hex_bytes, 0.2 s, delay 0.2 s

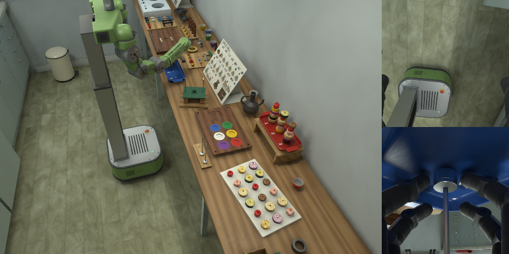R -170 1258 1977, -50 82 28, -49 0 -87, 31, tips 18 -23 147, 18 24 147, -18 24 147, -18 -23 147. L -630 1208 2402, 0 100 0, 92 0 38, 126, tips 18 74 147, 18 -74 147, -18 -74 147, -18 74 147. Base. Camera 2141, 0 71 70, 100 0 0

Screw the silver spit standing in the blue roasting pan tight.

8028198036DC807661D0C8008367FF8007B58068007BC7FF8008467FD804802803800800800000800800800800800800800800800800800800800800800
